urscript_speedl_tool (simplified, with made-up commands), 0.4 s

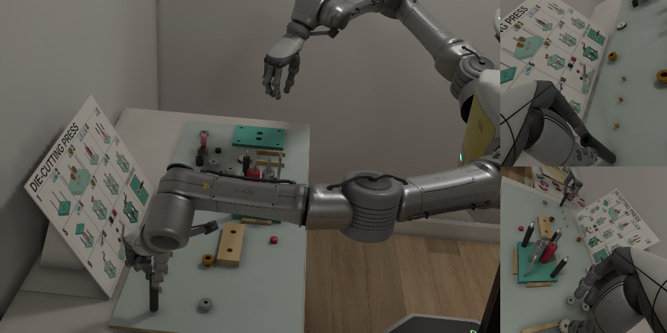R 122 725 1613, -1 100 0, -71 0 -71, 29, tips 15 28 135, 25 73 136, 7 74 135, -11 44 71. L -148 861 997, 1 100 0, 57 0 -82, 3, tips 16 -36 134, 17 -63 135, 7 -47 77, -11 -43 68. Base. Camera 958, 3 51 86, 100 -5 0

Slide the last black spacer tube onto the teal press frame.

right: speedl(in_tool([0.000, 0.000, 0.000, 0.00, 0.00, 0.00]), a=5)
right: rq_move(183)
right: set_thumb([0.000, 0.000, 0.000])
right: set_index([0.000, 0.000, 0.000])
right: set_middle([0.000, 0.000, 0.000])
right: set_ring([0.000, 0.000, 0.000])
left: speedl(in_tool([0.002, 0.001, -0.045, 0.00, 0.00, 0.00]), a=5)
left: rq_move(255)
left: set_thumb([-0.002, 0.014, 0.006])
left: set_index([-0.003, -0.015, 0.005])
left: set_middle([0.000, -0.001, -0.006])
left: set_ring([0.000, -0.003, -0.012])
set_base([0.000, 0.000, 0.000])
